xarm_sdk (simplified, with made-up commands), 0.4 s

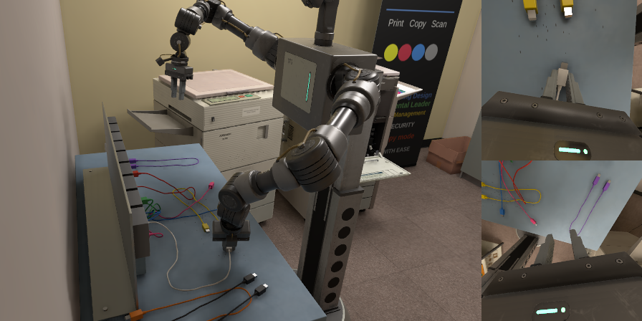R 481 -319 352, 7 4 -100, 50 -87 0, 32. L 450 235 15, -12 -38 -92, -96 29 0, 17. Base. Camera 827 1155 789, -36 -83 -43, -93 37 6
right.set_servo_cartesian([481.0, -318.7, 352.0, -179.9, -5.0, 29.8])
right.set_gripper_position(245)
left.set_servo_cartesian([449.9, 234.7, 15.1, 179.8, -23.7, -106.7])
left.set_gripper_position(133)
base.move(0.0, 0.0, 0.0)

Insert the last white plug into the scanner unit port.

right.set_servo_cartesian([480.9, -318.8, 352.0, -179.9, -5.0, 29.9])
left.set_servo_cartesian([450.7, 236.6, 34.9, 179.8, -23.5, -106.4])
left.set_gripper_position(0)
base.move(0.1, 0.0, 0.0)
